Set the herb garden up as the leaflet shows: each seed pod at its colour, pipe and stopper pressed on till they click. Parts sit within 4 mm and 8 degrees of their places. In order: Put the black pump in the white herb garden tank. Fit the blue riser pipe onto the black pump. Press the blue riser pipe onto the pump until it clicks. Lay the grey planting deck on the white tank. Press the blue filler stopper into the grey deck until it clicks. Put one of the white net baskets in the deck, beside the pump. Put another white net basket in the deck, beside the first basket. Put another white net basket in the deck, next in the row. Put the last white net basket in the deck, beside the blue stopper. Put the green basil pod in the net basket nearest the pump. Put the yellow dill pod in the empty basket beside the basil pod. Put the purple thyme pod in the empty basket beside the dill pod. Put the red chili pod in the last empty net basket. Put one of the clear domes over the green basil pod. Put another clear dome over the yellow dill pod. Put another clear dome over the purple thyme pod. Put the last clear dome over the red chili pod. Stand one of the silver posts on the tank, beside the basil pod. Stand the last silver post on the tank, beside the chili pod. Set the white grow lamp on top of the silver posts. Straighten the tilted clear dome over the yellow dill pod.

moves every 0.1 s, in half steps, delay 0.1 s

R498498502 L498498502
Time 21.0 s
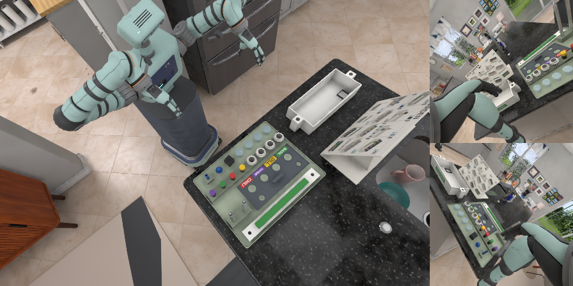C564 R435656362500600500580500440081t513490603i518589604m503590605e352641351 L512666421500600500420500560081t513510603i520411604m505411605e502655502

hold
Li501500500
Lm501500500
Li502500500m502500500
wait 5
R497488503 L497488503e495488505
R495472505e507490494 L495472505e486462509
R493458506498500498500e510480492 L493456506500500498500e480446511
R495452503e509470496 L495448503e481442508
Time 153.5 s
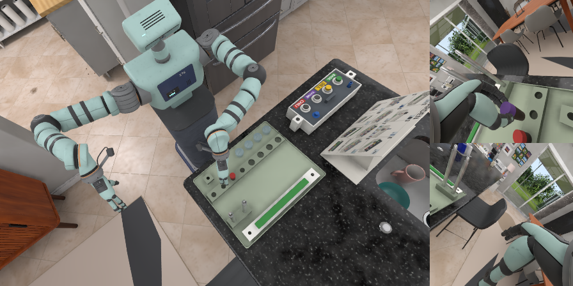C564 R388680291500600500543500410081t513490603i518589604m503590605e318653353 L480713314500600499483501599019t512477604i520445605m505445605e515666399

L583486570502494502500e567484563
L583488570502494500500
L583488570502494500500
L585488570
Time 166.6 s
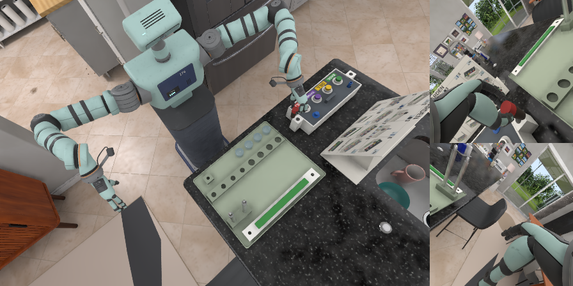C564 R388680291500600500543500410081t513490603i518589604m503590605e318653353 L561703382500600499444500583019t513477604i521444605m505447605e545657477

L571498562500488500500
L553512548
L527528523
L508526509
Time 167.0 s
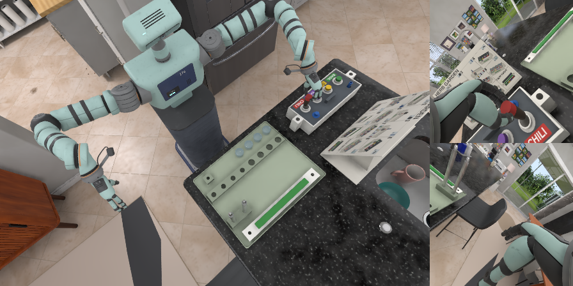C564 R388680291500600500543500410081t513490603i518589604m503590605e318653353 L576703395500600499438500579019t513477604i521444605m505447605e542657486

L500510502500498500500
L498500500
hold
hold
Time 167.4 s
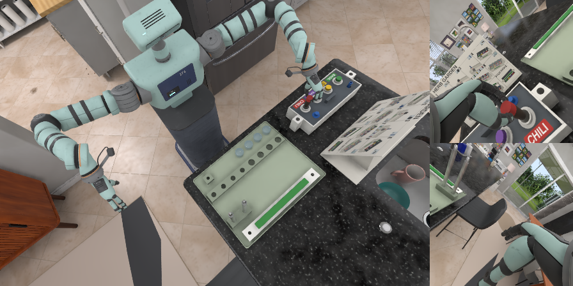C564 R388680291500600500543500410081t513490603i518589604m503590605e318653353 L577707396500600500438500578019t513477604i521444605m505447605e542658486

hold
hold
L498496500
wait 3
L498508502498500498500
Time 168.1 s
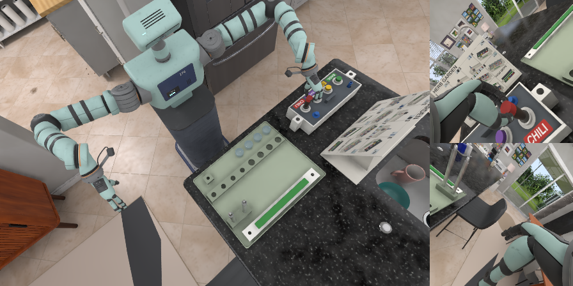C564 R388680291500600500543500410081t513490603i518589604m503590605e318653353 L577707396500600500438500578019t513477604i521444605m505447605e542658486

L501520504
L500530502
L498536502
L498538502
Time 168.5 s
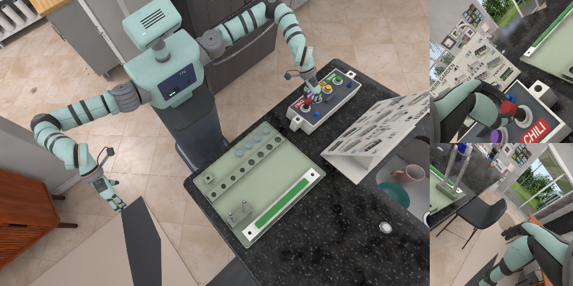C564 R388680291500600500543500410081t513490603i518589604m503590605e318653353 L577713396500600499438501578019t513477604i521444605m505447605e543659486

L498538502e503504493
L498532500
L498524500
L498512502
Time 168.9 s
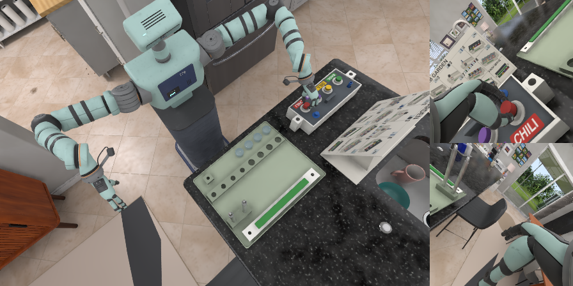C564 R388680291500600500543500410081t513490603i518589604m503590605e318653353 L577721396500600499438501578019t513477604i521444605m505447605e543660485

L498502502
hold
hold
L500496500498502500500t502491498i498506498m500503499
Lt501497500i499502500m500501500
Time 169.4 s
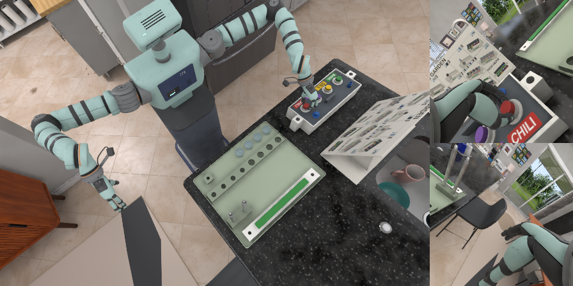C564 R388680291500600500543500410081t513490603i518589604m503590605e318653353 L577722396500600499438501578019t513477604i521444605m505447605e543661485

L498498502500502500500t500501500i500499500m500499500
L498494502m500498500
L497472503500502500500t500502500i500498500m500498500
L492452500t500502500i500498500m500497500
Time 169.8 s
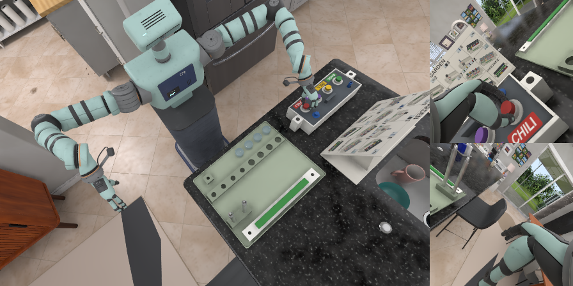C564 R388680291500600500543500410081t513490603i518589604m503590605e318653353 L577722396500600498439501579022t513479605i521443606m505445605e543661485

L474452491t500505500i500495500m500493500
L452466484500502500500t499510500i500490500m500488500
L431494476t499515500i500486500m500485500
L418520471502502500500i499488500m500488500
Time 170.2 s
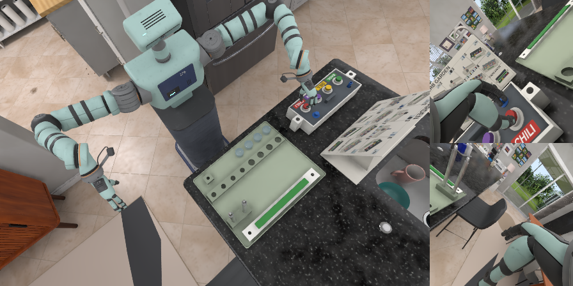C564 R388680291500600500543500410081t513490603i518589604m503590605e318653353 L572713394500600498440502580034t513484605i521437606m506438605e543658485

L414532470502502500500
L414534470
L414536470500504502500
L416538471m500499500
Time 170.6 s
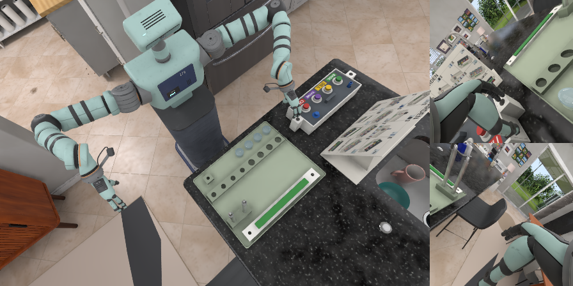C564 R388680291500600500543500410081t513490603i518589604m503590605e318653353 L553720386501600499441501581057t512495605i520426606m506426605e545661479

L418538473502502500500e514522442
L427536475502502500500e512516440
L445528481500502500500e506516454
L463518488
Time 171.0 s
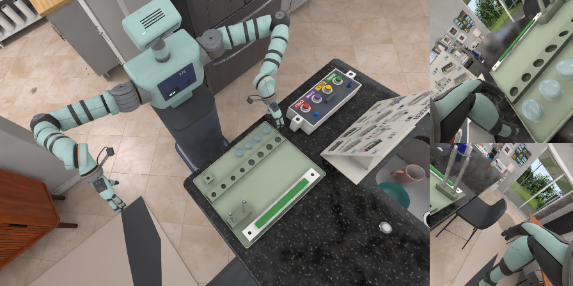C564 R388680291500600500543500410081t513490603i518589604m503590605e318653353 L536729380501600500443500582058t512496605i520425606m506425605e548665467

L480506494
hold
hold
hold
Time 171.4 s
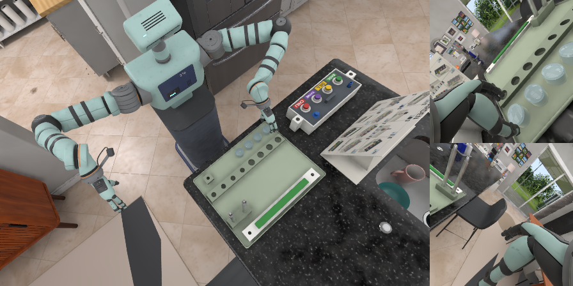C564 R388680291500600500543500410081t513490603i518589604m503590605e318654353 L530732377501600500443500582058t512496605i520425606m506425605e548668462

hold
hold
hold
L500498502
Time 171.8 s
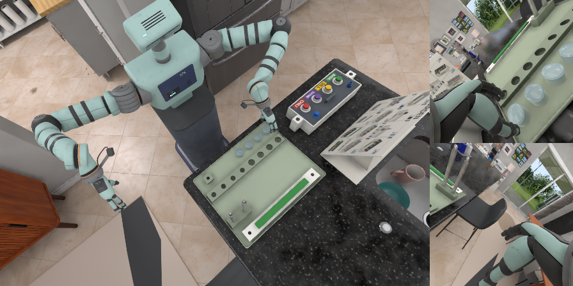C564 R388680291500600500543500410081t513490603i518589604m503590605e318654353 L530731378501600500443500582058t512496605i520425606m506425605e548668462

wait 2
L501520504500502502500t500498500m500503500
L501540504t500496500i500503500m500505500
L500542502t500496500m500505500
L500534502t500496500m500505500
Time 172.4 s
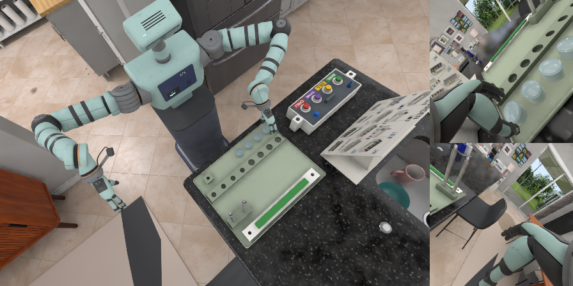C564 R388680291500600500543500410081t513490603i518589604m503590605e318654353 L531736378500600501444500583055t512494605i520426606m506428605e549670462

L498518502498500500500t500496500i500503500m500505500
Lt500496500m500505500
Lt500496500i500503500m500505500
Lt500496500i500503500m500506500
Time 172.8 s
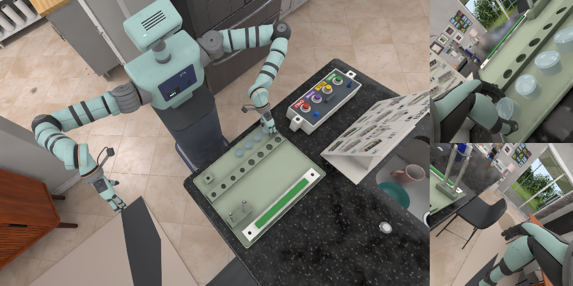C564 R388680291500600500543500410081t513490603i518589604m503590605e318654353 L531741378500600500444500583045t513490605i520430606m506434606e549673461

Lt500496500i500504500m500506500
Lt500501500i500505500m500501500
L500498502i500506500
Li500506499
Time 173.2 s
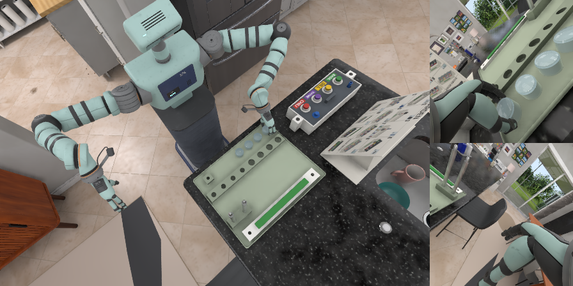C564 R388680291500600500543500410081t513490603i518589604m503590605e318654353 L531741378500600500444500583039t513488605i520434606m506438606e549673461

Li500507500
Lt500499500i500501500m500501500
Lt501494499i500502499m500503499
L500494502t501489499i500503499m500505499
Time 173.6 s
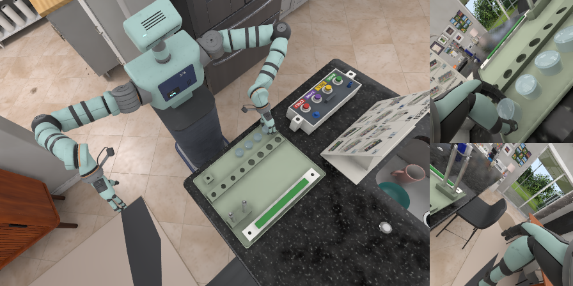C564 R388680291500600500543500410081t513490603i518589604m503590605e318654353 L531741378500600500444500583038t512490605i520439606m506438606e549673461

L501474504t501487498i499506499m500505498
L505452505
L519440514500496500500t500490499m500505499
L538436525500490500500t500492499
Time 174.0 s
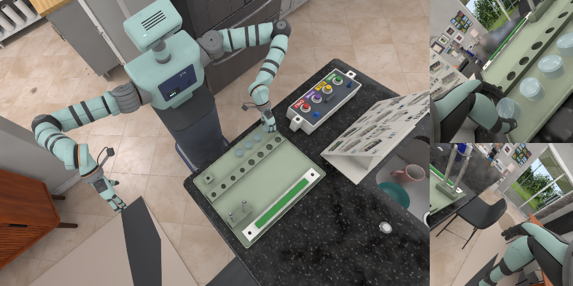C564 R388680291500600500543500410081t513490603i518589604m503590605e318654353 L531736378500600500444500583035t513487604i520439606m506439605e549670463

L557440537500488500500
L573448544500488500500i500505499m500504499
L582452548500488500500
L582454548500488500500t501490499i500506499m500505499
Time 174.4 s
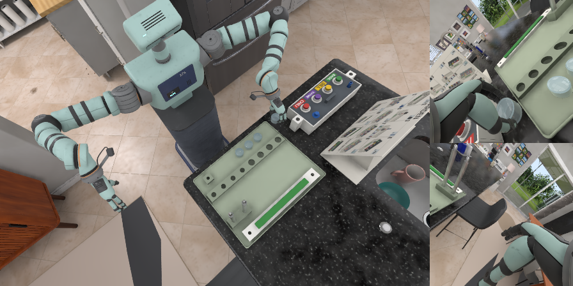C564 R388680291500600500543500410081t513490603i518589604m503590605e318654353 L543724385500600500437500578035t513488604i520439606m506440605e546662475

L582456548500488500500t501488499i499506499
L582462550502490500500m499505498
L585472551502488498500
L587478553500486498500t501488498
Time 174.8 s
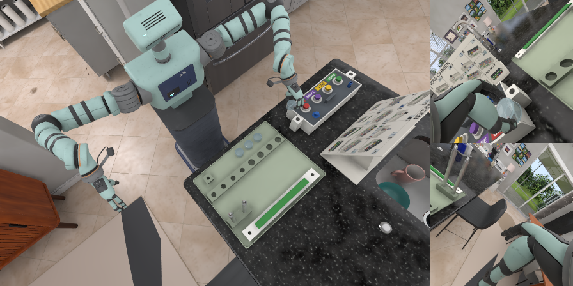C564 R388680291500600500543500410081t513490603i518589604m503590605e318654353 L562715396499600500431499572035t513487605i520439605m506440605e542658487

L587484553500486500500
L589486552500484500500
L589488552500484498500
L587490553502486498500
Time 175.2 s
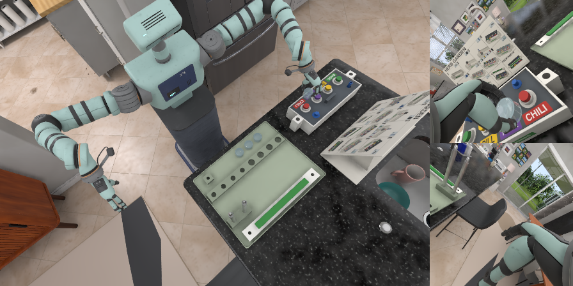C564 R388680291500600500543500410081t513490603i518589604m503590605e318654353 L582711408499600500423499564035t513487604i520439606m505440605e539657492

L587490553502486498500e502496498
L587490553500486498500
L587488553500486498500
L587492551500486500500
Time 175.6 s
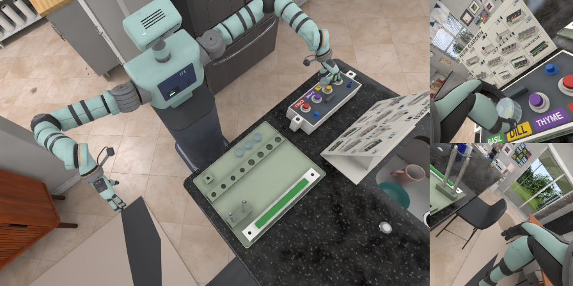C564 R388680291500600500543500410081t513490603i518589604m503590605e318653353 L602709420500600500417500555035t513487604i520439606m505440605e539657493

L582500548500486500500
L570514540502486498500
L542526524
L515530511
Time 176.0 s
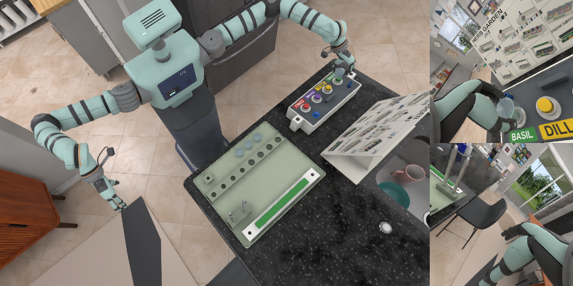C564 R388680291500600500543500410081t513490603i518589604m503590605e318653353 L620710430499600499411499546035t513487604i520439606m505440605e542660488

L501518504t500490499m501504499
L498504500t500492499i499505499m501503499
hold
hold
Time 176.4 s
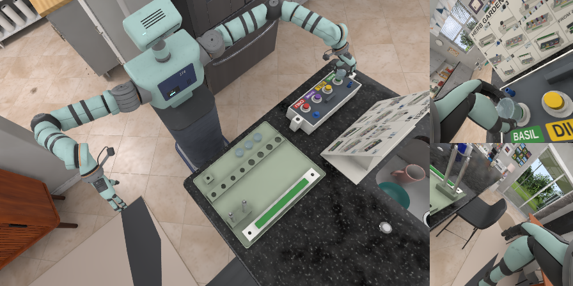C564 R388680291500600500543500410081t513490603i518589604m503590605e318653353 L622715432500600500411500545035t513487604i520439606m506440605e543662487

hold
hold
L496496501
hold
L496496501
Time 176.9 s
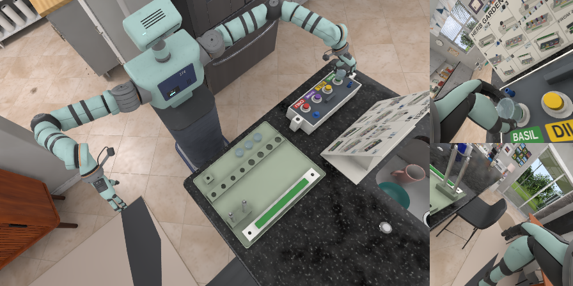C564 R388680291500600500543500410081t513490603i518589604m503590605e318653353 L622715431500600500411500545036t512488604i520439605m506440605e543662487

hold
hold
L500508500498500502500
L502522500497500505500
L502528498
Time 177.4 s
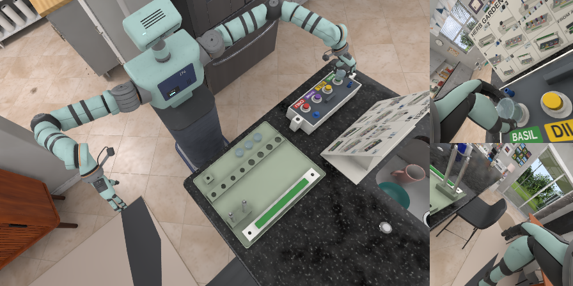C564 R388680291500600500543500410081t513490603i518589604m503590605e318653353 L622716431499600500411499545036t512488604i520439605m506440605e543662486

L500528500
L498516502
hold
L498496500
